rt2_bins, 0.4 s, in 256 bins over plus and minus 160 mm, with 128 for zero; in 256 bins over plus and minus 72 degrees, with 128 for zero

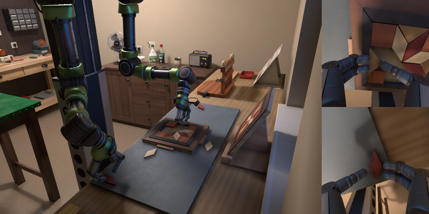R 286 -322 37, 0 0 -100, -32 -95 0, 32, tips 0 -25 129, 12 24 131, -12 24 131. L 380 139 50, 1 0 -100, 2 -100 0, 21, tips 0 19 129, 12 -19 131, -12 -19 130. Base. Camera 785 -806 581, -45 80 -39, 88 47 -5

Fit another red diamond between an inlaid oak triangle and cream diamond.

0 128 128 128 128 128 128 190 128 128 128 128 128 128 128 128 128 128 128 128 129 128 127 242 128 127 127 128 128 128 128 127 129 128 128 128
